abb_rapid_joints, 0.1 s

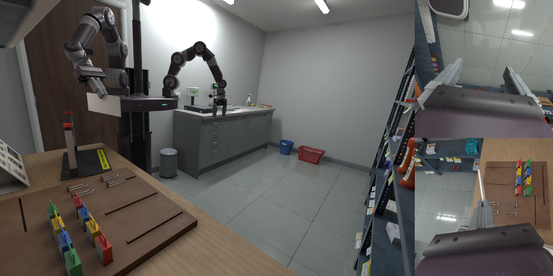R joints 52 -9 38 110 68 45 58, 390 -368 372, 67 21 -71, 29 -96 0, 3. L joints 43 17 32 100 0 31 -43, 324 432 226, 0 0 -100, 0 100 0, 94. Torso joints 873. Base. Camera 1216 -618 438, -66 70 -28, 71 70 7
T_ROB_R: MoveAbsJ [51.8,-8.7,37.8,110.3,68.0,45.2,58.5], vmax, fine, tool0;
T_ROB_R: g_MoveTo 2.9;
T_ROB_L: MoveAbsJ [43.0,17.0,32.4,99.9,0.0,30.9,-43.0], vmax, fine, tool0;
T_ROB_L: g_MoveTo 94.0;
Set_torso [872.6];
Set_base [0.0,0.0,0.0];

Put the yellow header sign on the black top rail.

T_ROB_R: MoveAbsJ [51.9,-8.9,37.8,110.4,68.0,45.3,58.3], vmax, fine, tool0;
T_ROB_R: g_MoveTo 0.0;
T_ROB_L: MoveAbsJ [43.0,16.9,32.4,99.9,0.0,30.8,-43.1], vmax, fine, tool0;
Set_base [-7.6,9.5,-4.7];
